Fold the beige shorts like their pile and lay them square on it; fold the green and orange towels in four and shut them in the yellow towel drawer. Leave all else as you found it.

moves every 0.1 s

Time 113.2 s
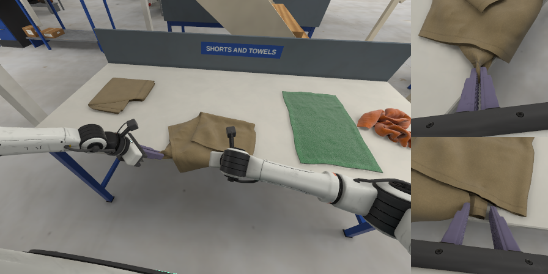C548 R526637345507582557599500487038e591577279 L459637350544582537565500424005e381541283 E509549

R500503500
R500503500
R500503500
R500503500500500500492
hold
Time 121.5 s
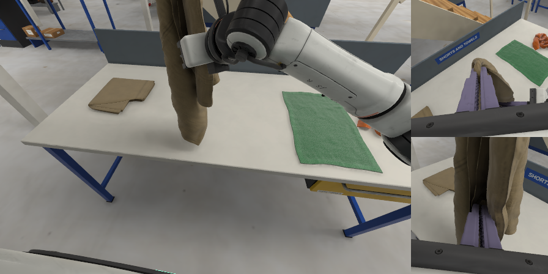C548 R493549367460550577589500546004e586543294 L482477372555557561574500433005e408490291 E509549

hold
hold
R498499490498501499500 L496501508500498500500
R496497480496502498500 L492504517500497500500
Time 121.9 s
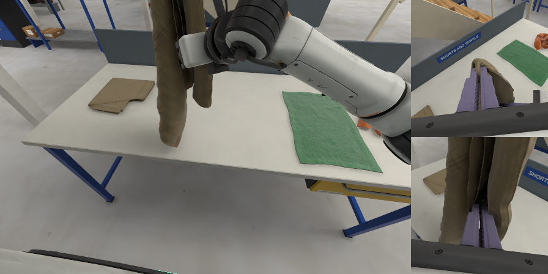C548 R492549364461551576589500545004e586543294 L481477375554558561575500434005e409490291 E509549

R495495476495503497500 L489506520500496500500
R497494477494503497500 L489506520500495500500
R499493477493503497500 L489507519499495501500
R502491478493504497500 L488509518499495501500
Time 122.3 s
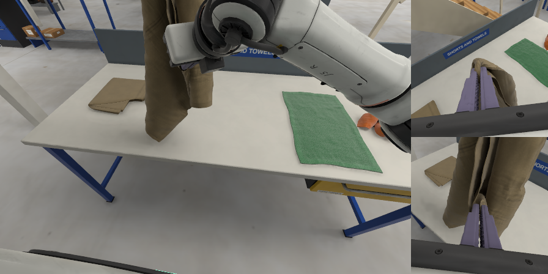C548 R491546354467560573591500541004e582538296 L476481383549560564579500439005e411491293 E509549

R505489481493505497500 L487512515499493501500
R508487485494506497500 L486514512499492501500
R517482488495507498500 L484516510498492501500
R525478492496508499500 L484519508497491501500
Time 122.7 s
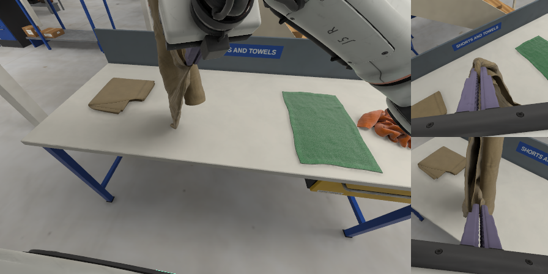C548 R497539348476566571595500532004e579530296 L469488388541562567586499448005e410493294 E509549

R532475496496509499500 L484522506497490502500
R535474498495509498500e511473494 L485523504497490502500
R533474501496509499500e516465490 L485522502497491502500e492502496
R529475504497508499500e515464488 L487521499497492501500
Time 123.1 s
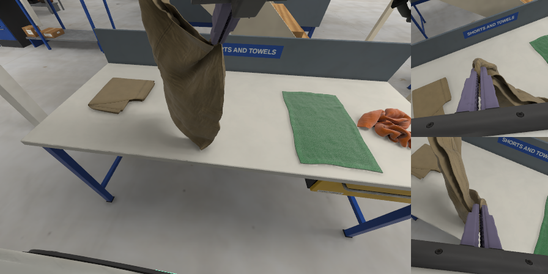C548 R511528348486571569598500519004e584519294 L463498390529566569592500461005e407494293 E509549

R526476506498507499500e509472490 L490518496498492501500
R523477507498506500500e508477490 L491516494498493501500
R520479508499505500500e507478490 L493515493498494501500
R518480508500505500500e504482492 L495513492498494500500
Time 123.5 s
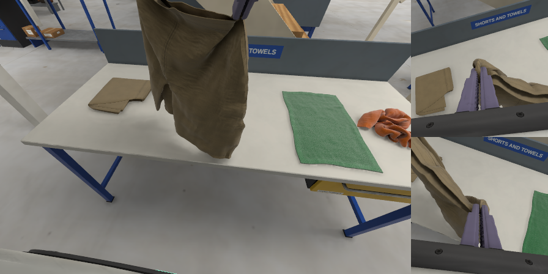C548 R520519351492573568599500512004e588508289 L460504388522568569595500469005e403496291 E509549

R515482508500504500500 L496511492499495500500
R513483509500504500500 L496511492499495501500
R512484509500504500500 L497510492499496501500
R511486508500503499500 L498508492499496500500
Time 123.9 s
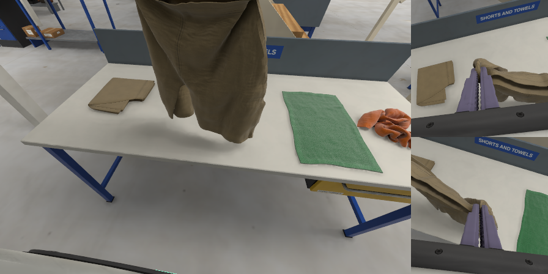C549 R526511355496574567600500505004e588503287 L458509384517570570597500477005e400497289 E509549

R506492505 L498504494
R502497501
L500500500
hold
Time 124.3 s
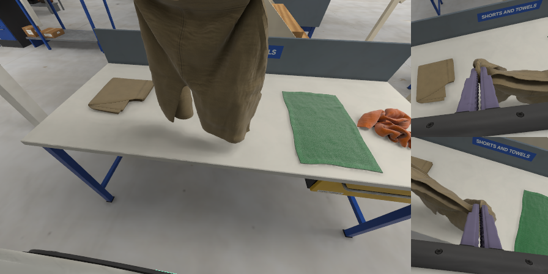C548 R527510356497574567600500505004e587502287 L458510383516570570598499478005e399497289 E509549

hold
hold
hold
hold
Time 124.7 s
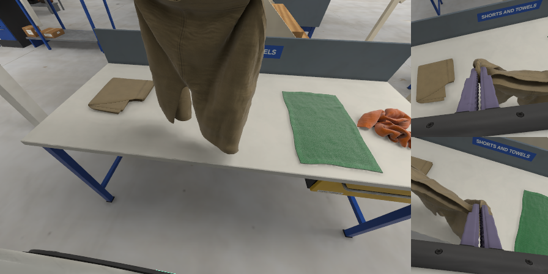C548 R527510356497574568600500505004e587502287 L458510383516570570598499478005e399497289 E509549

L500499500500499501500
hold
L500499499500500500500
hold
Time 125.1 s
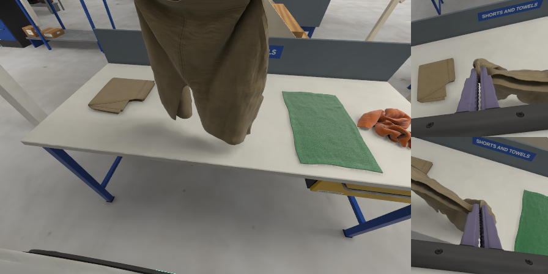C548 R527510356497574567600500505004e587502287 L458510383515570569598500479005e400496289 E509549

hold
L500500500
hold
hold
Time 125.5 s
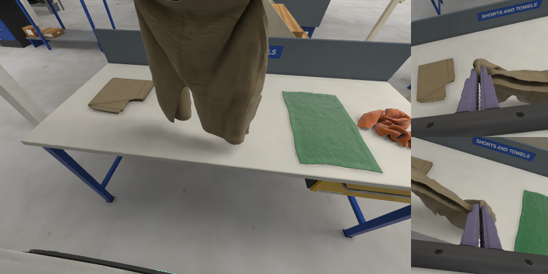C548 R527510356497574567600500505004e587502287 L458510383515570569598500478005e400497289 E509549

hold
hold
hold
hold
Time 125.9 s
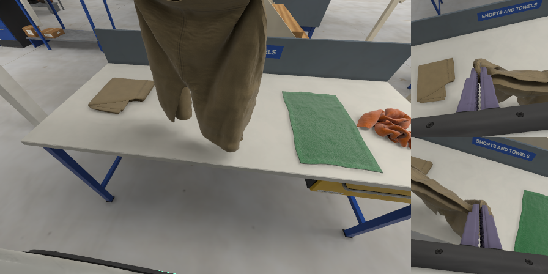C548 R527510356497574567600500505004e587502287 L458510383515570569598500478005e400497289 E509549

hold
hold
hold
hold
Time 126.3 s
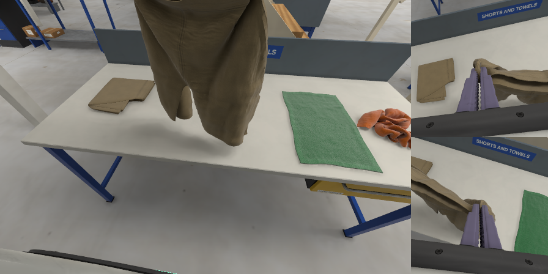C548 R527510356497574567600500505004e587502287 L458510383515570569598500478005e400497289 E509549

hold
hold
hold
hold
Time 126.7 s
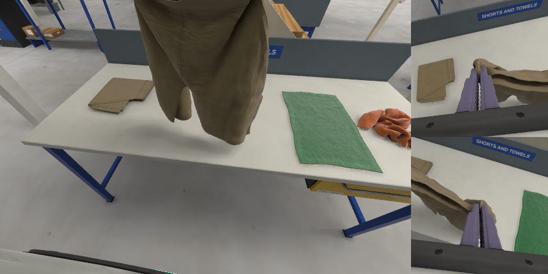C548 R527510356497574567600500505004e587502287 L458510383515570569598500478005e400497289 E509549

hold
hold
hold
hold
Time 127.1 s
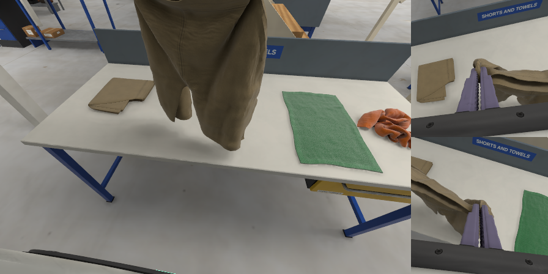C548 R527510356497574567600500505004e587502287 L458510383515570569598500478005e400497289 E509549

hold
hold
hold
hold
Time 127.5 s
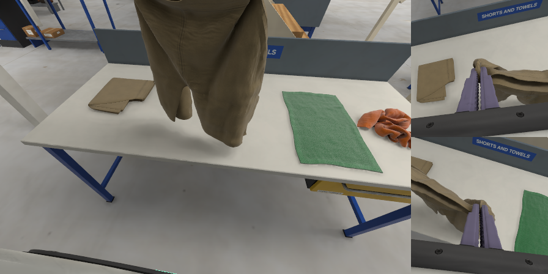C548 R527510356497574567600500505004e587502287 L458510383515570569598500478005e400497289 E509549

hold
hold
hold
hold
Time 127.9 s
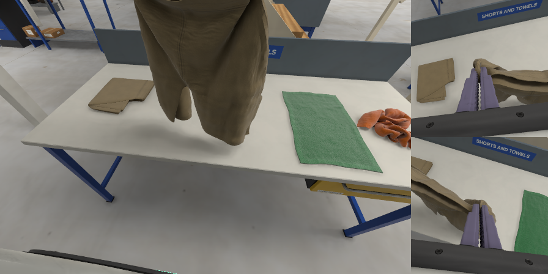C548 R527510356497574567600500505004e587502287 L458510383515570569598500478005e400497289 E509549

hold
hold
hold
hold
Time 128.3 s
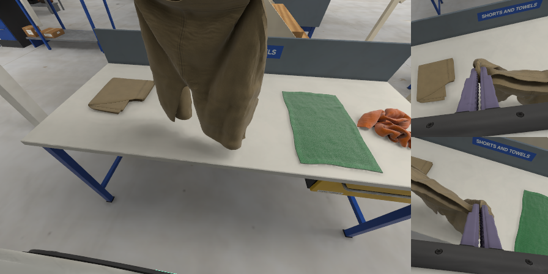C548 R527510356497574567600500505004e587502287 L458510383515570569598500478005e400497289 E509549

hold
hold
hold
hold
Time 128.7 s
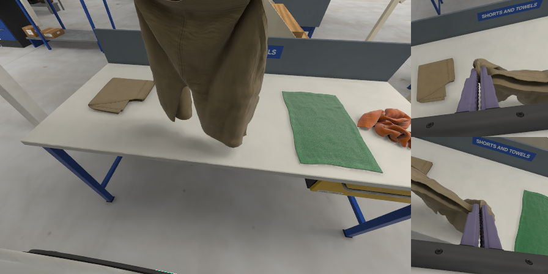C548 R527510356497574567600500505004e587502287 L458510383515570569598500478005e400497289 E509549

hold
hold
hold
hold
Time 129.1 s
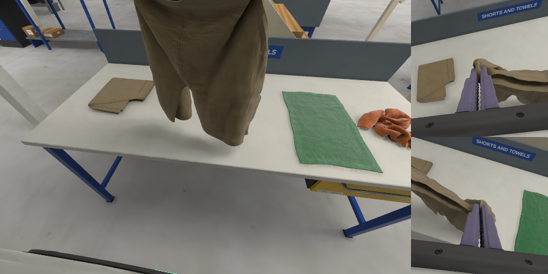C548 R527510356497574567600500505004e587502287 L458510383515570569598500478005e400497289 E509549

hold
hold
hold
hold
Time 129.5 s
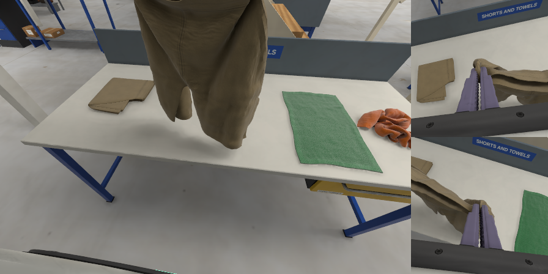C548 R527510356497574567600500505004e587502287 L458510383515570569598500478005e400497289 E509549

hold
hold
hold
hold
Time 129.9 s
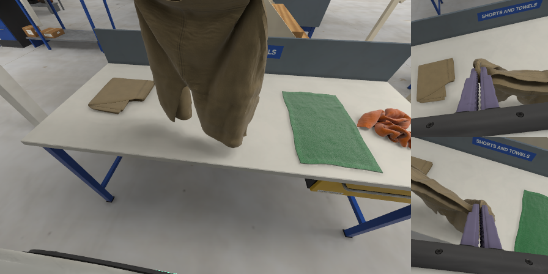C548 R527510356497574567600500505004e587502287 L458510383515570569598500478005e400497289 E509549

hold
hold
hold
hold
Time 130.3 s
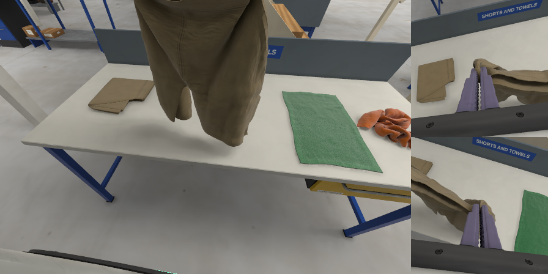C548 R527510356497574567600500505004e587502287 L458510383515570569598500478005e400497289 E509549

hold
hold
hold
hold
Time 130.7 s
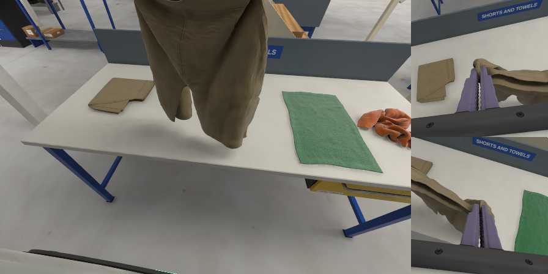C548 R527510356497574567600500505004e587502287 L458510383515570569598500478005e400497289 E509549

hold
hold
B502500496
B508500485
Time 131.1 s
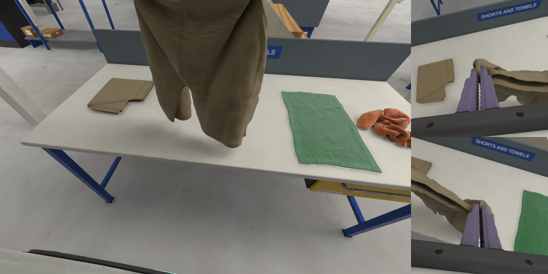C548 R527510356497574568600499505004e587502288 L458510383516570569598500478005e399497289 E509549

B517500470
R503501502 L503501503 B525499455
R503501503499501501500 B530498443
B534498435
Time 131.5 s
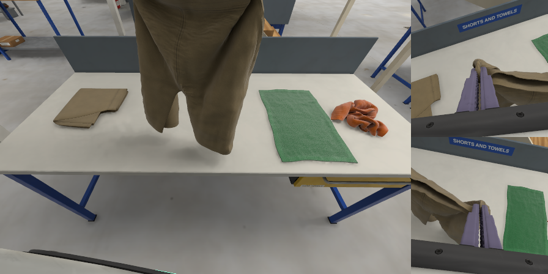C549 R528510356497574567600500504004e585502287 L458510383515571569598500478005e398497285 E509549

R501499499500500500500 L502499499 B537498430
R501499499 B539498429
B538497431
B534497436
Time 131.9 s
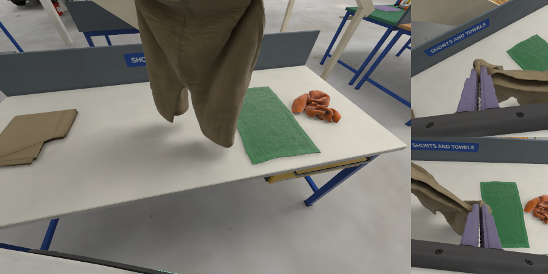C549 R528510356497574567600500504004e585502287 L459511383515571569598500479005e398496285 E509549

B529498444
B523499455
R498499498 L497498498 B516500469
B508500484
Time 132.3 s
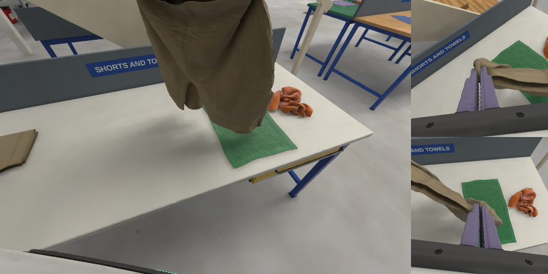C549 R528510356497574567600500504004e587502287 L458511383515571569598500479005e399496288 E509549

R497499498 L497498498 B504500500
B506500515
B512500528
R499501503 L498501502 B518501540
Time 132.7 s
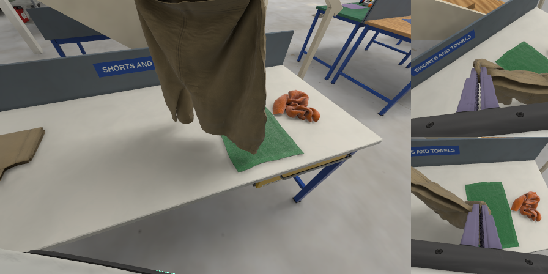C548 R527510356497574567600500504004e587502288 L458510383515570570598500479005e400497290 E509549

B524501551
L498500500 B528502560
R498499500 B531502567
L499500500 B533502572
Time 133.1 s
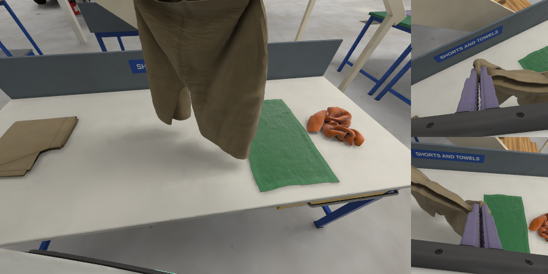C548 R527510356497574567600500504004e588502283 L457510383515570569598500478005e401497290 E509549

R499499500500499500500 B534502575
B534502575
B533502572
L499499499500499500500 B530502567
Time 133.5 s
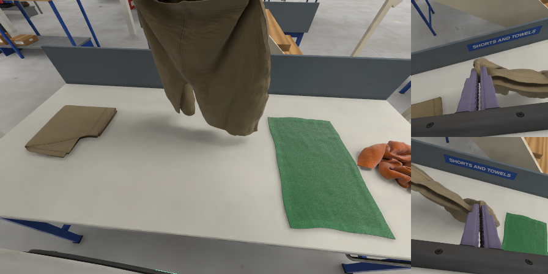C549 R527510356497574567600500505004e588502283 L457510383516570569598500478005e401497290 E509549

B526502559
R500499498501500500500 L500499499 B522501550
R501499498 B517501539
L502499499 B512501526
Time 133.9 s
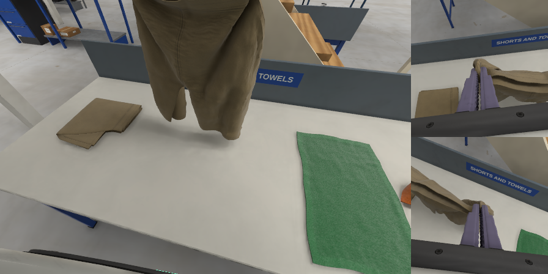C549 R527510356497574567600500505004e587502286 L457510383515571569598500479005e400497289 E509549

R502499499 L502499499 B506500512
R502499498 L502499499
hold
hold
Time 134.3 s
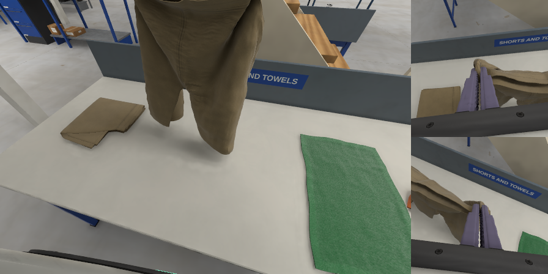C548 R527510356497574567600500505004e587502287 L458510383515571569598500479005e400497289 E509549

hold
hold
hold
hold
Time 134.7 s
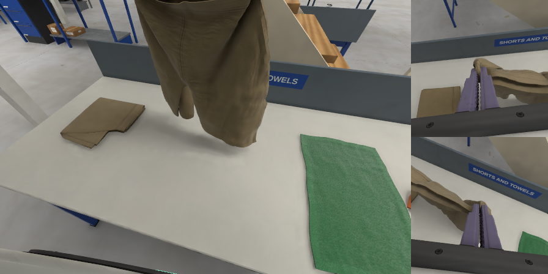C548 R527510356497574567600500505004e587502287 L458510383515571569598500479005e400497289 E509549

R500500500 L499500499
R498500502501498500500 L494500493500497500500
R497500505503497500500 L489500487500495500500
R496500506504496501500 L487500483500494500500
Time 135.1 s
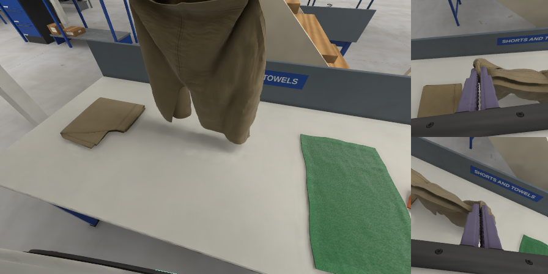C548 R526510358495572569600500508004e588503287 L455510379512570570599500484005e398497288 E509549

R494500506504496501500 L486500482500493500500
R493500507504495500500 L486501482500493500500
R491501509504495500500 L486501480500492500500
R490501509504495501500 L485501478500491500500
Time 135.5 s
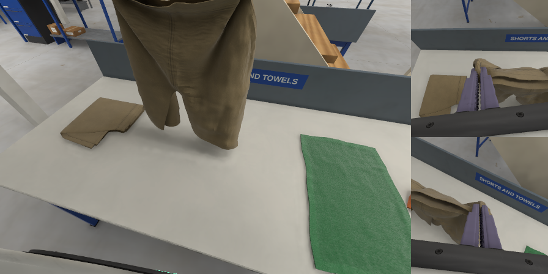C548 R523511361489568572599500515004e589505288 L449511371504570571600499495005e393497283 E509549

R488501510505494501500 L485500477500491501500
R486501511505494501500 L485501475499491500500
R484501512505494501500 L485501474499490500500
R482500513506493501500 L485502472500489500500e493497488
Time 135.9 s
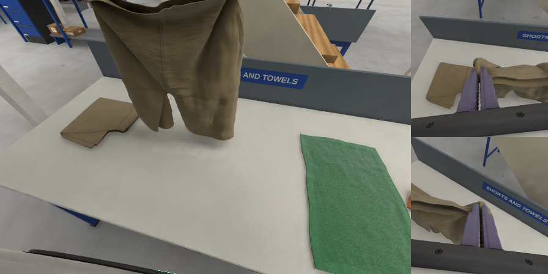C548 R516512366481563575597500524004e588508289 L443511360494570571600500509005e389498279 E509549

R480501514507492501500 L486501470500489501500e494496488
R476501516507492502500 L487501467499487500500e496495490
R471502518508491503500 L487502465499486500500e498494491
R466502519508490504500 L487503464499485500500
